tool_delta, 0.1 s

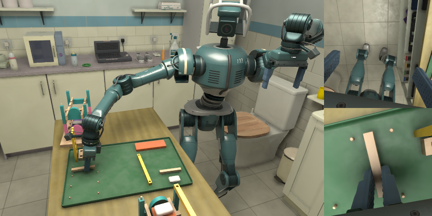R -292 666 751, -20 98 -6, -28 0 96, 12. L 438 285 778, 0 100 0, -99 0 -11, 110. Base. Camera 691, 2 45 89, 100 -4 0

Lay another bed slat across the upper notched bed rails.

R505500477500500500496 L500500500 B500500500
